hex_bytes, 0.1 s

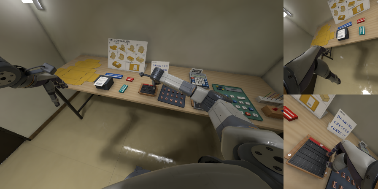R 105 521 586, 0 100 3, 25 -3 97, 12, tips 15 27 124, 15 65 125, 7 44 74, -10 41 66, -21 39 59. L -374 316 304, 0 100 0, 26 0 -96, 96, tips 15 12 123, 21 -106 124, 4 -106 125, -13 -107 122, -28 -104 102. Base. Camera 574, 0 72 69, 100 0 0

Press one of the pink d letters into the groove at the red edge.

7F77F9765800800800C4A80080080080080F802800800800800800800800800800800800800800800800000800800800800800800800800800800800800800800800800800800
